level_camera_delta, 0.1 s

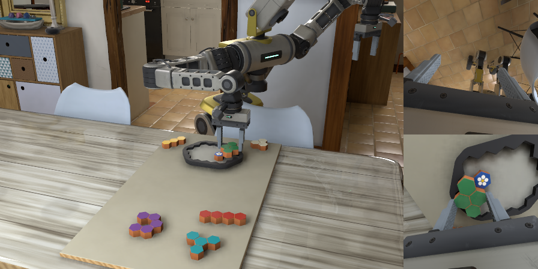R 86 582 1227, 0 100 0, -95 0 31, 56. L 629 396 1653, 0 100 0, -79 0 -61, 110. Base. Camera 645, 0 40 91, 100 1 0

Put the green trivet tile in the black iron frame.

R500507500500500500490 L500500500 B500500500
